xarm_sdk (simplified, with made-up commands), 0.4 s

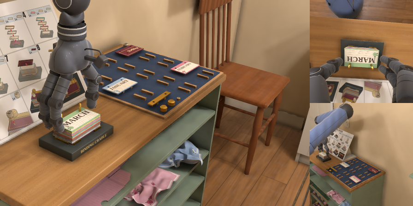R 695 147 874, 0 0 -100, 19 98 0, 104, tips 0 -64 177, 15 63 178, -15 63 178. Camera 264 880 1346, 27 -84 -46, -94 -34 7
arm.set_servo_cartesian([694.6, 147.5, 873.7, 179.8, -0.1, 169.0])
arm.set_gripper_position(582)
arm.move_thumb(0.0, -64.3, 176.7)
arm.move_index(15.2, 62.5, 178.4)
arm.move_middle(-15.2, 62.5, 178.4)

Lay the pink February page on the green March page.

arm.set_servo_cartesian([682.9, 92.8, 908.4, 179.8, -0.1, 169.0])
arm.set_gripper_position(584)
arm.move_thumb(0.0, -64.1, 176.8)
arm.move_index(15.2, 63.0, 178.4)
arm.move_middle(-15.2, 62.9, 178.4)
